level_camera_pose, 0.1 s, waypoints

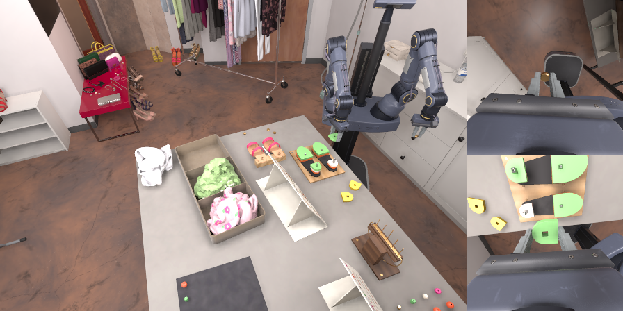R 496 1035 1128, 0 100 0, -28 0 96, 51. L 929 1036 1110, 0 100 0, -96 0 27, 18. Base. Camera 1241, -5 71 70, 100 7 0
R624759532500600500472500596051 L732759527500600500404500527018 B500500500

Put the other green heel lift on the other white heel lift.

R624759532500600500472500596041 L732759528500600500404500527000 B521501510
